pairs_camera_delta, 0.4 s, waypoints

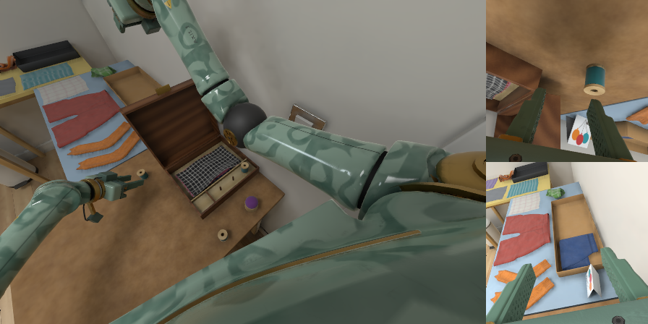R -275 -361 422, -60 -26 76, 73 -56 39, 73. L -400 67 596, 23 -10 97, -94 -28 19, 47. Base. Camera 619, 0 -57 -82

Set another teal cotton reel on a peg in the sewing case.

R: position x=+0 y=+0 z=+0 | L: position x=-35 y=-15 z=+37 rotation rx=+0.2 ry=-0.9 rz=-1.1 | base forward=+0 left=+0 turn_left=+0.0
